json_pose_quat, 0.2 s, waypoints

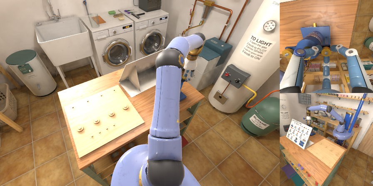R 443 -447 166, 1 0 -100, -51 -86 -1, 26, tips 0 -22 146, 19 11 146, -17 10 147. Base. Head -29 49. Camera 9 113 754, 58 -32 -75, -48 -88 0
{"arm": {"position": [0.443, -0.447, 0.166], "rotation": [0.003, -0.965, 0.263, -0.005], "gripper": 0.026, "thumb": [0.000, -0.022, 0.146], "index": [0.019, 0.011, 0.146], "middle": [-0.017, 0.010, 0.147]}, "base": [0.000, 0.000, 0.000], "head": [-0.499, 0.849]}

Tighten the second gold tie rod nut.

{"arm": {"position": [0.443, -0.447, 0.165], "rotation": [0.003, -0.959, 0.284, -0.005], "gripper": 0.007, "thumb": [0.000, -0.007, 0.141], "index": [0.002, 0.001, 0.138], "middle": [0.000, 0.000, 0.137]}, "head": [-0.496, 0.849]}
